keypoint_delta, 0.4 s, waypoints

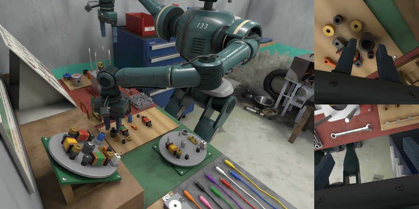R -227 265 1013, 0 100 0, -62 0 79, 110. L -138 483 575, -1 100 1, -97 -1 25, 32. Base. Camera 525, 3 54 84, 100 -5 0

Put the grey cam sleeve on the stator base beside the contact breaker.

L500520500500500500500500500 B500500500
